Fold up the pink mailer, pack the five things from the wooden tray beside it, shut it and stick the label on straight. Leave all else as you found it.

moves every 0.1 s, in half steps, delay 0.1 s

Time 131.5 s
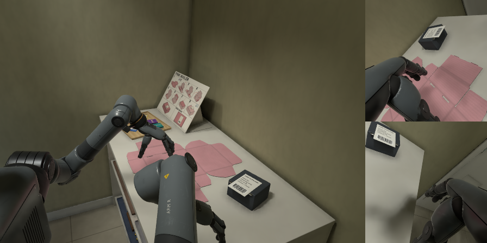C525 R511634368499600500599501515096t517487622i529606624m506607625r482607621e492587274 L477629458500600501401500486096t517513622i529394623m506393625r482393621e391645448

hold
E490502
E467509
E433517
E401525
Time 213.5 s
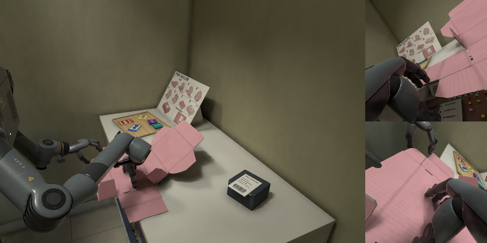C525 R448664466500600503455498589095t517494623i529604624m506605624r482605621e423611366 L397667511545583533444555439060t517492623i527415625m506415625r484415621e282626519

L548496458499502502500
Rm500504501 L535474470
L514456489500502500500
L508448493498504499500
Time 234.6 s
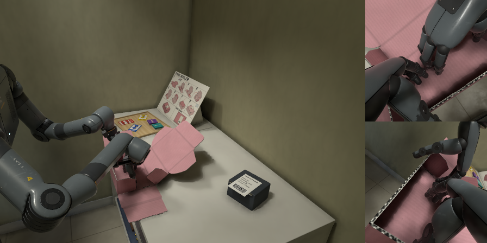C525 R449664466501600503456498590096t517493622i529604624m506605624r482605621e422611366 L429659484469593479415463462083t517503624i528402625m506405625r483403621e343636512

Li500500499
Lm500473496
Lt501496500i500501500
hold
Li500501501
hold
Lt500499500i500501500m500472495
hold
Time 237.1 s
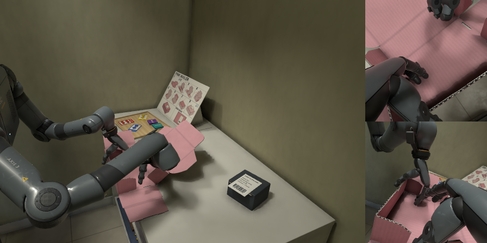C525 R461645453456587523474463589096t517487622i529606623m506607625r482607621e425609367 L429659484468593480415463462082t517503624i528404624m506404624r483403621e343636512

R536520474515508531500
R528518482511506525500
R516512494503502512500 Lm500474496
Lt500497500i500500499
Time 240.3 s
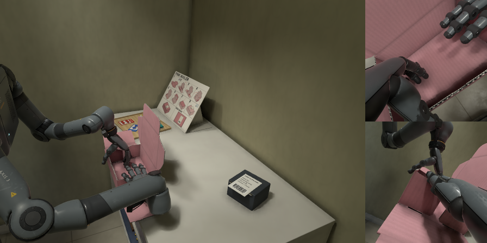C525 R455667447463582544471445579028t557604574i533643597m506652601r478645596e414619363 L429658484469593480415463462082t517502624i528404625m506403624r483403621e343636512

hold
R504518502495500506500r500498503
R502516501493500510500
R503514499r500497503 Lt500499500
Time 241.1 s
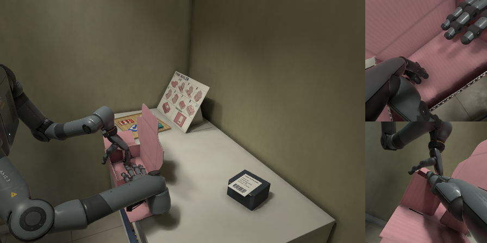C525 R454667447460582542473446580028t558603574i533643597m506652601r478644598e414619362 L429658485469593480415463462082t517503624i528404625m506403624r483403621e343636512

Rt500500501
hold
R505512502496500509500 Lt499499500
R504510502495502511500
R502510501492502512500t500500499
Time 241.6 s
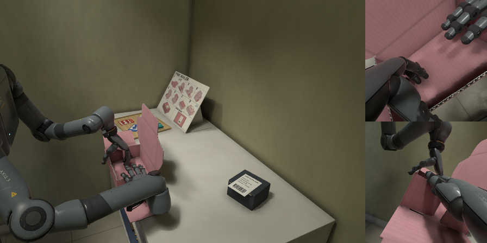C525 R454667447459581542474446580029t559603575i533643597m506652601r478644597e414619362 L429658485469593480415463462082t517503623i528404625m506403624r483403621e343636512

R502508501492500514500
Rt499501499r500499501
hold
Rr500500501
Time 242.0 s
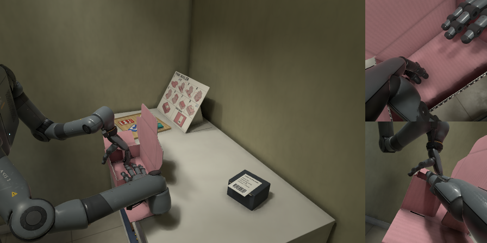C525 R453666447456581540476447581028t559603574i533643597m506652601r478644597e414619363 L429658485469593480415463462083t516503623i528404625m506403624r483403621e343636512

Lt500498501m500480499
hold
Rr500497503
R504514502r500498502
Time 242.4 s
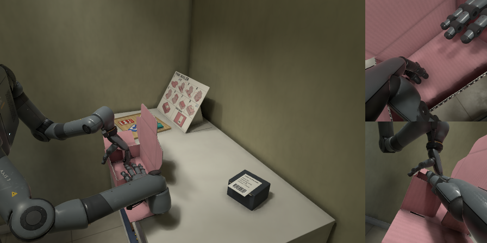C525 R453666447456581540475447581028t558604574i533643597m506652601r478645596e414619363 L429658485469593480415463462084t516504624i528404625m506403625r483403621e343636512

R502514501r500497503 Lt501497500m500480498
R502512501r500499500
R502512501
hold
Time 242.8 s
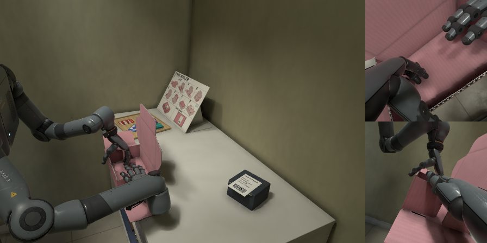C525 R453666446456581540476447581028t558604574i533643597m506652601r478643598e414619362 L429658485469593480415463462082t517503623i528404625m506404625r483403621e343636512

R504510502 Lt500498501m500479498
Rr500501500
hold
Rr500500501 Lt500497501
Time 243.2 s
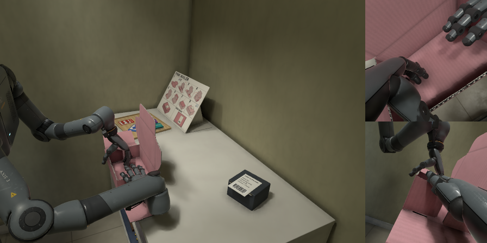C525 R452667446456580540476447581028t558604574i533643597m506652601r478645596e414619362 L429658485469593480415463462083t517504624i528404625m506404624r483403621e343636512

Rr500498503 Lm500479498
L498508505497500507500t500502500i501494500m500473496r499494500
Rr500497503 L491468505498502505500t500503500m500472496
Rr500497503 L490442507502504495500t500505499m500477495
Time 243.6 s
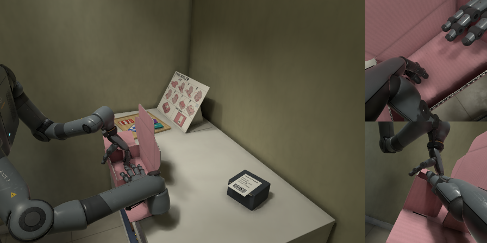C525 R453667446456580540476447581028t558603574i533643597m506652601r478645597e414619362 L429657485468593480415463462092t517504624i528400625m506390624r483400621e343636512

L491436505508510482500m500504501
Rt499500501r500499500 L487442505514514473500m500517503
L489442506515516472500m500519504
R500508500r500500499 L488440512515516472500t500493500i499507500m500514501r501506500
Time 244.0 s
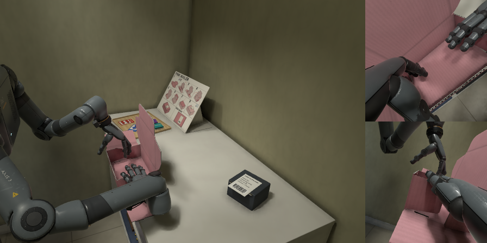C525 R453667446455580540477447581028t559603574i533643597m506652601r478643598e414619362 L426643486482598490408480467096t517508623i529398625m506389624r482398621e340635517

Rr500501500 L487442520513516471500t500487500i499512500m500512500r501512500
Rt498500500r500501500 L486454527510520474500t500487500i499512500m500512500r501512500
Rt499500500 L487472534505528480500t500489500i499510500m500513501r501512500
Rt498500500 L488486541498534486500i499505500m500512500r500505500
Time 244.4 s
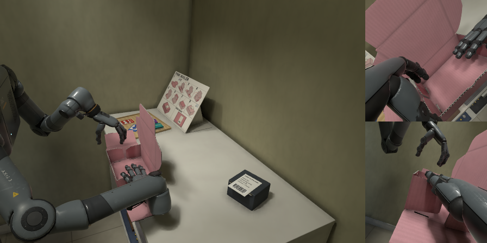C525 R453667446455580539477447581028t558603574i533643597m506652601r478645597e414619362 L424632491502600500402502481072t517496623i528410625m506405624r483409621e331633525

Rr500499501 L489492550497536488500i500504500m500505500r500504500
Rt500500501 L488494556497534488500i500500499
Rt501500500 L487492558497534488500i500501500m500502500
Rr500499501 L487492558497534488500r500501500
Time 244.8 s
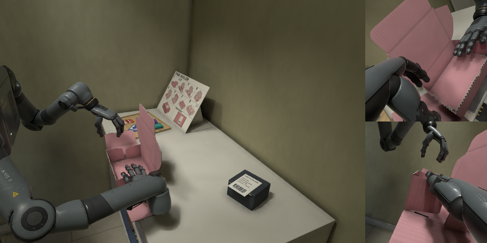C525 R453667446455580539477447581029t559603574i533643597m506652601r478644597e414619362 L421629502512599496401512508061t517491623i527414624m506412624r484414621e317629532

Rt498501500 L487494558498534486500
Rt497501500 L487494558498534486500
L488492556497536488500
L489494554497536488500
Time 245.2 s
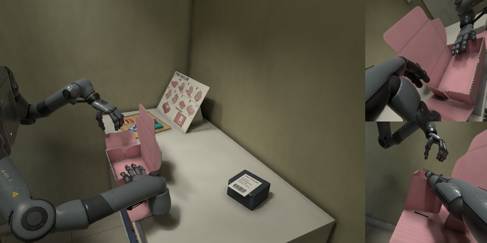C525 R453667446455580539477447581028t559603574i533643597m506652601r478644597e414619362 L418627514520597491409522534060t517491624i527415625m506415624r484415621e306624537

L490498551497534488500
L487508553494530484500e486500496
Rt498501501r500500501 L479526567487526481500e480512480
Rr500501500 L475542574479522478500
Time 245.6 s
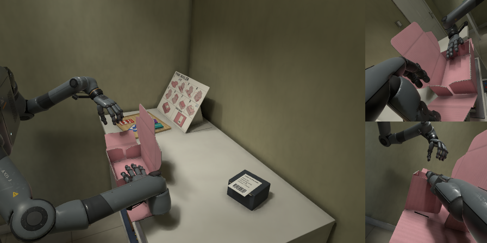C525 R453667446455580539477447581028t558603574i533643597m506652601r478644597e414619362 L415628526528594481423534554060t517491624i527415625m506415624r484415621e302623536

L475550574478518475500
Rt499500500 L478558563480516476500
Rt499500500 L485568548484514482500
L495582526488510488500
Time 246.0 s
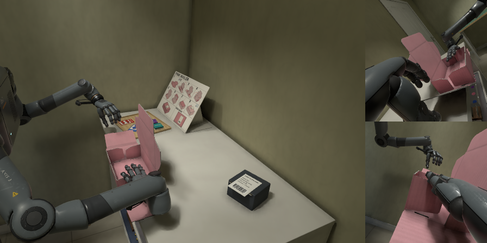C525 R453667446455580539477447581028t557603574i533643597m506652601r478645596e414619362 L410639540541583462440556557060t517491624i527415625m506415624r484415621e303627531

L504598502494504493500
Rt498501500r500499500 L507582490
L503540493500500500500
Rr500499500
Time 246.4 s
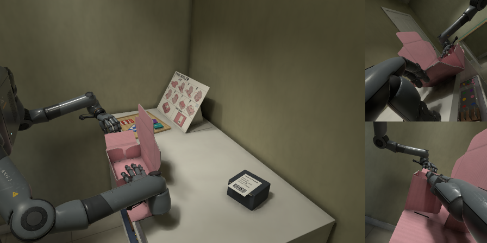C525 R453667446455580540476447581028t557603574i533643597m506652601r478644597e414619362 L410656541544579457445562556060t517491624i527415625m506415624r484415621e306631527

Rt499500500
hold
Rr500502497
Rr500502496
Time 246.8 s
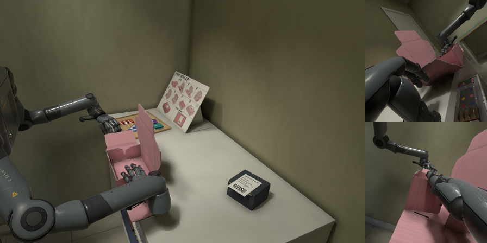C525 R453667447455580540476447581028t557603574i533643597m506652601r478642600e414619362 L410656541544579457445562556060t517491624i527415625m506415624r484415621e306631527

Rt498501500r500502496
Rr500502495
Rr500503494
Rt499500500r500503493
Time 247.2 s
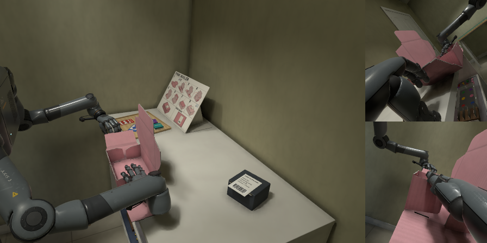C525 R453667446455580539476447581027t557604574i533643597m506652601r478644597e414619362 L410656541544579457445562556060t517491624i527415625m506415624r484415621e306631527

Rt500500501r500503494 L500500500
Rr500501498
hold
Rr500499502
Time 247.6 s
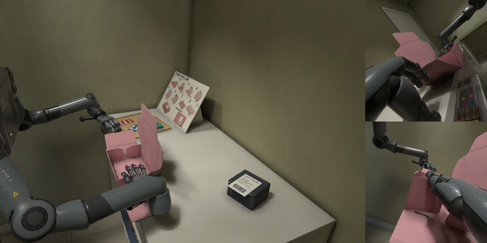C525 R453667446455580539477447582028t558603574i533643597m506652601r478647591e414619362 L410656541544579457445562556060t517491624i527415625m506415624r484415621e306631527

Rr500499503
R502508501500500500500t499500500
R502510501501500498500r500498503
R503512499500500496500r500498503
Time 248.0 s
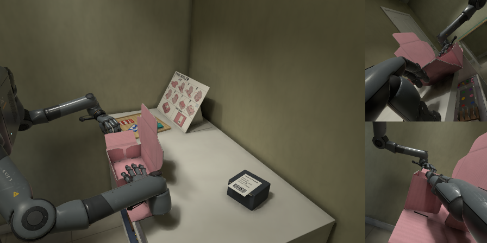C525 R453667447455580540476446581028t558603574i533643597m506652601r478646593e414619362 L410656541544579457445562556060t517491624i527415625m506415624r484415621e306631527

R503512499r500498503
Rt499501500
R500512500t501500500r500498503
Rt500501500r500500501
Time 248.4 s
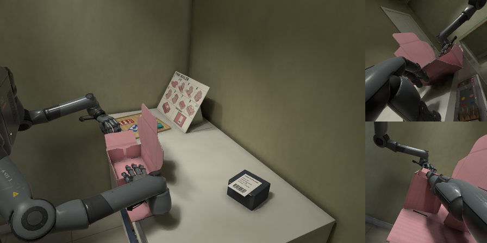C525 R454667447457581540475446581028t557604574i533643597m506652601r478645595e414619362 L410656541544579457445562556060t517491624i527415625m506415624r484415621e306631527

Rt500499500r500500501
Rt500499500r500498502 L506500496
Rt499500500r501497503 L523494473495504496500
Rr501497503 L541486448489508491500
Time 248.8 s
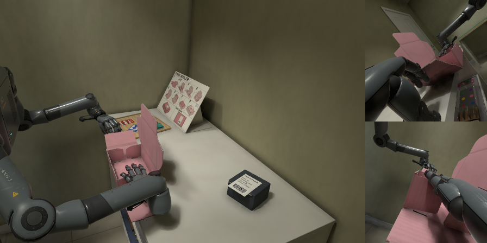C525 R454667447457581540475446581030t561602573i533643597m506652601r478644597e414619362 L412655538545577455446563556060t517491624i527415625m506415624r484415621e307631527

R501512498499500502500t497501501r500498503 L547476440489514491500
Rt496501501r500498503 L544466441491520491500
Rt499500501 L542462442490526493500
Rr500499501 L542466442490530493500
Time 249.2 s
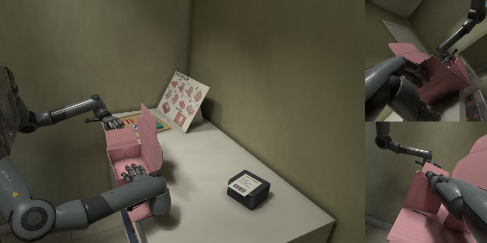C525 R454667447457581541475446580028t556604574i533643597m506652601r478643599e414619362 L421648525542570443459571557060t517491624i527415625m506415624r484415621e316633526

Rt501500500 L544478436490532493500
Rt499500500r500501499 L543492434489528495500t500499500r500501500
Rt500500501 L534498445487516494500i500501500m500501500
L523502458489506495500m500500501
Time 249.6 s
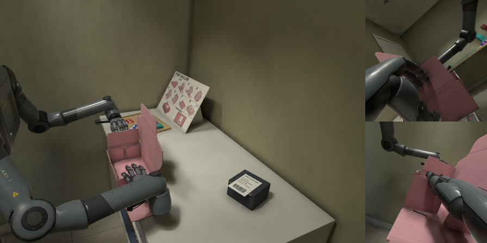C525 R454667447457581541475446580028t557604574i533643597m506652601r478644597e414619362 L429644511533563430474578557059t517491623i527416625m506415624r484415621e330633526

Rt501500500 L517508466493500497500m500501500r500501500
L517514468498500499500m500499500r500500501
L516524470505500502500i500498500m500499500r500500501
Rt502499500 L515530472511500505500r500499500
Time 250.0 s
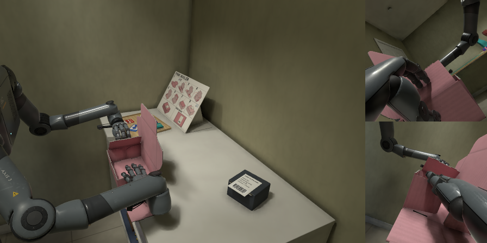C525 R454667447457581541475446580028t558604574i533643597m506652601r478644597e414619362 L432647504533561428475579556057t517491623i527416625m506417624r484415622e332634523

L512534479518500508500i500499500r500500499
Rt501499500 L508538486524500511500m500499501r500502499
L507532490529498513500t500495500i500503500m500502500r501507500
Rr500499500 L507524490535498516500t500493500i500505500m500504500
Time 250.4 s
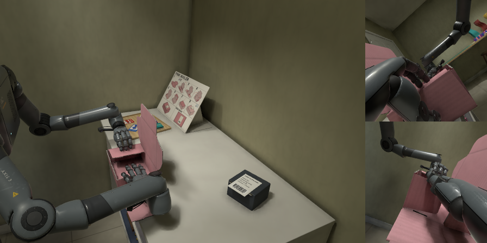C525 R454667447457581541475446580028t557603574i533643597m506652601r478644597e414619362 L434654501529574439470567568058t517490624i527415625m506415625r484417621e332634523

Rt500500501 L507514490536500518500t500493500r500501500
L506508492536500518500t500495500i500505500m500504500r500501500
Rr500499501 L506506492536500516500t500496500i500504500m500504500r500501500
Rt501499500 L506506492535500516500t500496500i500505500m500504500r500501500
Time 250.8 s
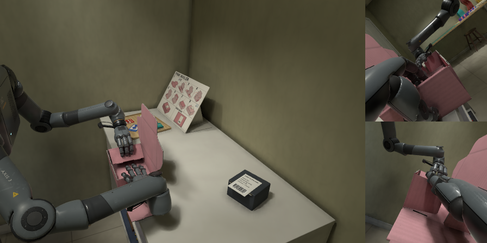C525 R454667447457580541475446580028t558603574i533643597m506652601r478644597e414619362 L435656500518591462463542583047t517483624i527419625m506419624r484420621e333631528

Rt502499500 L506508492535500516500t500496500i500505500m500504500r500501500
Rt502499500r500499502 L505510494535500516500t500496499r500501500
Rt502499500 L503510497529500513500t500495499i500504500m500503500
L503510499524500511500t500495499i500504500m500503500
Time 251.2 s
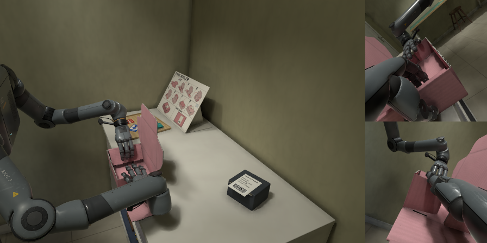C525 R454667447457581541475446580028t557603574i533643597m506652601r478644597e414619362 L435658499507599486459516590041t517480623i526423625m506422624r485421621e337628532

Rt501500500r500501500 L502510501520500509500m500503500r500501500
Rt502499500 L501510503518500508500t500496500i500504500m500504500
L500510504515500507500t500495500i500504500r500501500
Rr500500499 L500508504509500504500t500495499i500505499m500503499r500501500
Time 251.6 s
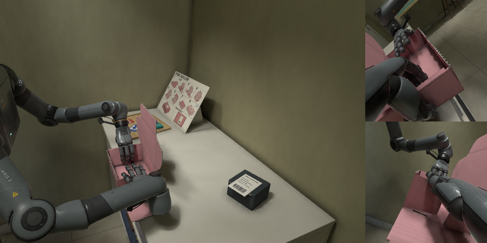C525 R454667447457581541475446580028t557604574i533643597m506652601r478645596e414619362 L435660500501600499458501591033t517476623i526426625m506426624r485422621e340626533

Rt501500500r500499501 L499506506505500502500t500495499i500505499m500504499
Rt502500501r501500500 L499506506505500502500t500495499i500505499r500501500
Rr500498502 L499504506t501495499i500505499m500503500r500502500
Rt502499500r501498502 L499502506t501495499i500505499m500503500
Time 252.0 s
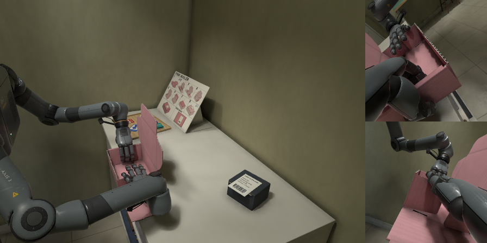C525 R454667447457581541475446580028t559603574i533643597m506652601r478645596e414619362 L434660501500600503458497591025t517471622i526429624m506429624r485423621e340625533

Rt498500500 L499502506t501495499i500506499m500504500r500502500
Rt496502500 L499502506502500501500t500494499i499507499r500502500
Rt500500501 L499502508t500494499i499508499m500505499r500502500
Rt496502501 L498504510503500503500t500493499i499509499m500506499r500502500
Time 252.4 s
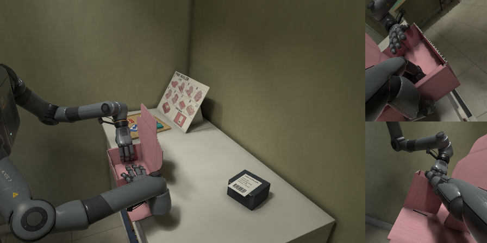C525 R454667447457581541475446580028t558603574i533643597m506652601r478644597e414619362 L434660502500600504458497591022t517468622i526430624m506429624r485425621e340625534

Rt499500501 L497504512t501492498i499510498m500507498r500503499
Rt500500501r500499501 Lt501491497i499511497m500507498
Rt498501500 L499504508502500501500t501489497m500507498r500503500
Rt501500500 Li499512497
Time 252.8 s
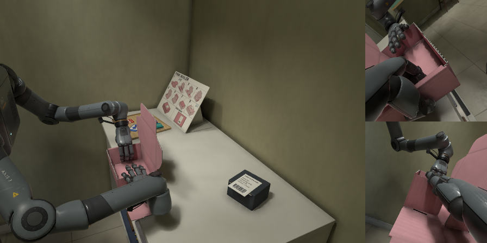C525 R454667447457580541475446580028t557603574i533643597m506652601r478644597e414619362 L433660503499600504458495591021t517468622i526431624m506430624r485428620e340625534

Rt503499500r500499502 Lt501488496m500507498
Rt504498500 Lt501487496i499512497m500507498r500503500
Rr500499501 Lt502486495i499513497m500509498
Lt502485495i499514497r500503499
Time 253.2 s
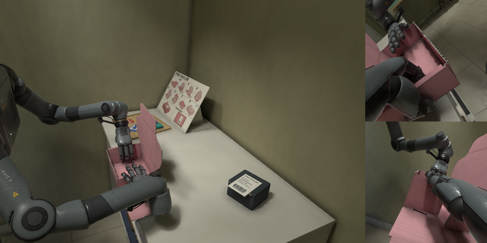C525 R454667447457580541475446580028t559603574i533643597m506652601r478644598e414619362 L433660503499600505458495591017t517466622i525432624m506432624r485431621e340625534

Rt501500500r501500500 Lt502484495m500509498r500503499
Lt502483494i499514497
Lt502482493i499514496m500508497r500502500
Rt499500500 Lt502482493i499514496m500508498
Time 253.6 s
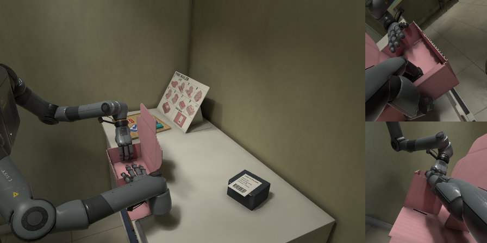C525 R454667447457580541475446580028t560603574i533643597m506652601r478644597e414619362 L433660503498600505458495591011t517463621i525436624m506436624r486434620e340625534

Rt500500501 Lr500501500
Rt499500501 Lt503483493m500506498r500502500
Lt503483494i499510497m500505499
Rt500500501
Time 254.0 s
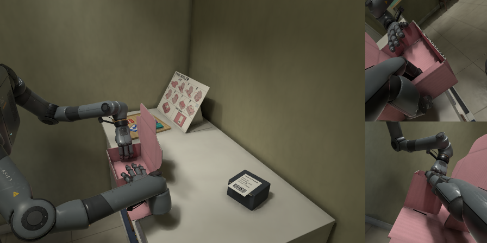C525 R454667447457580541475446580028t559603574i533643597m506652601r478644597e414619363 L433661504498600505458495591004t517461621i525440623m506439623r486436620e340625534

Rt501499500r501500500 Lt502485495r500501500
L503500499498500499500t501493497i500504498m500502499
Rt498500500 L503498499496500498500t500500499i500500499m500500499r500499500
Rt496502500 L502498501495500498500t500501499i500499499m500499499r500498500
Rt496502501 L501498503493500497500t500501500i500498500m500498500r500497500
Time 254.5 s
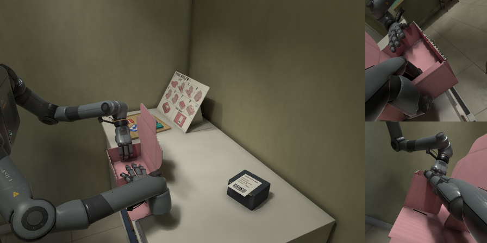C525 R454667447457580541475446580030t562601574i533643597m506652601r478644597e414619362 L433660504499600503458497591006t517462621i525439623m506439623r486436620e339625534

Rt496501501 L501498503t500502500i500497500m500497500r500497500
Rt499500500 Lt500503500i500496500m500496500r500495500
Rt498500500 Lt500504500r500498500
Lt500503503i500500502m500502502r500503501
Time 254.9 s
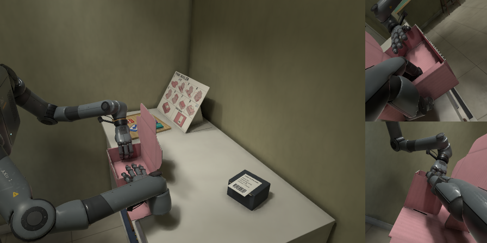C525 R454667447457580541475446580028t557603574i533643597m506652601r478644597e414619362 L433660504501600500458500591013t516465621i525436623m506435623r485431620e338625534

Lt500503503i500500502m500502502r500503501
Rt501499500 Lt500501502i500501501m500503501r500503501
Lt501496501i499506500m500506500r500505500
Rt502499500
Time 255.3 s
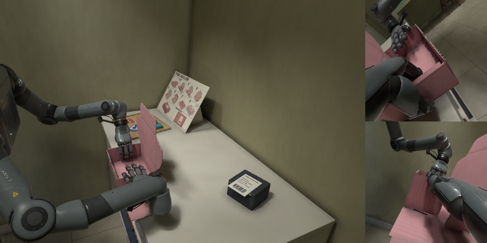C525 R454667447457580541475446580028t556603574i533643597m506652601r478644597e414619362 L433660504501600501458500591015t516468624i525435625m506437625r486434621e338625534

Rt504499500 Lt500495500i499506500m500501500r500505500
Rt500500501 Lt500494499i500504499m500499499r500505500
Rt503499501 Lt500494499i500501499r500505500
Rt501500501 Lt501493498i500506498m500504499r501508500
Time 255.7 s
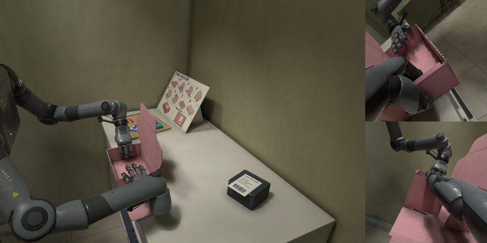C525 R454667447457580541475446580028t558603574i533643597m506652601r478644597e414619362 L433660504501600501458500591007t517463624i525440625m506439625r486440621e338625534

Rr501499501 Lt502484494i499512496m500507498r500503499
Rt497501500 Lt503475489i499517494m500510497r500506498
Rt497501500 Lt504473488r501508497
Rt497501500 Li499516494r500506498
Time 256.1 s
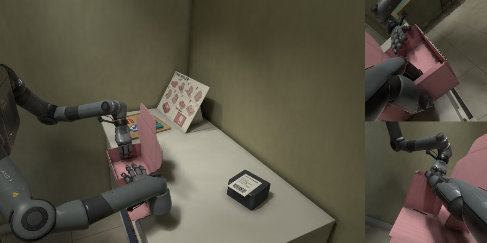C525 R454667447457580541475446580028t559603574i533643597m506652601r478644597e414619362 L433660504501600501458500591004t517462624i525442625m506441625r486441622e338625534

hold
Lr500506497
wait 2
Rt499500501 L502502501t502483493i499510496m500505498r500504499
L503502499t501496499i500503500m500501500r500501500
Lt500501500i500499500m500499500r500499500
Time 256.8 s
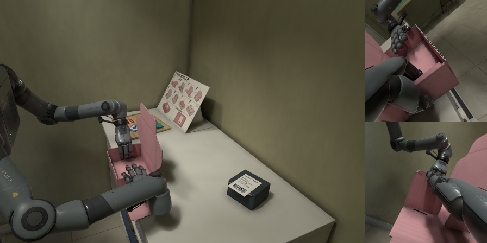C525 R454667447457580541475446580028t557603574i533643597m506652601r478644597e414619362 L433660504501600501458500591004t516462624i525442625m506441625r486441622e338625534

L503504499t500501500i500498500m500498500r500498500
L503504497t500501500i500498500m500498500r500498500
Lt500502500i500497500m500497500r500497500
L503502497t500507500i501494500m500493500r499494500
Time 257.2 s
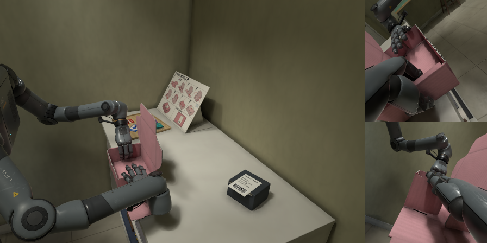C525 R454667447457580541475446580028t557603574i533643597m506652601r478644597e414619363 L433660503500600501458500591009t516465624i525439625m506439625r486439622e339625534

Rt501500500r501500500 L504502495t500513499i501491500m500490500r499492499
L503502497t501512499m500493500r499493499
Lt500506500m500497500
Lt500501500r500498500
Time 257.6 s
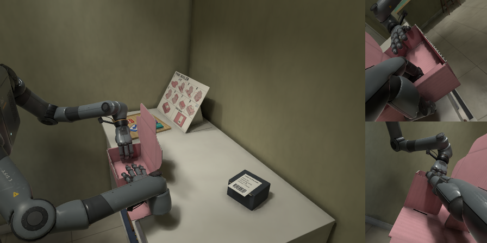C525 R454667447457580541475446580028t558603574i533643597m506652601r478644597e414619362 L433660503501600501458500591029t517477623i526431625m506430625r485431621e339625534

Rt499500500
Rt498501500 Lt500501500i500499500m500499500r500498500
L501500498t500502500i500498500m500498500r500497500
Rt499500500 L503502497r500498500
Rt499500500 L504502495502500501500t500504500i500496500m500496500r500496500
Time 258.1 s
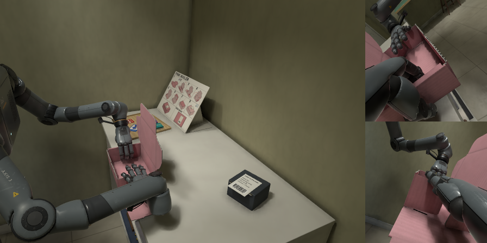C525 R454667447457580541475446580028t558604574i533643597m506652601r478644597e414619362 L433660503501600501458500591032t517478624i526429625m506429625r485428621e339625534

L504500495t500502500i500498500m500498500r500499500
Rt499500500r501500501 L504500495t500505500i500495500m500495500r500495500
Rt498500501r501500501 L504500495501500503500t500501500i500499500m500499500r500499500
Rt500500501 L504500495t500506500i501494500m500494500r499494500
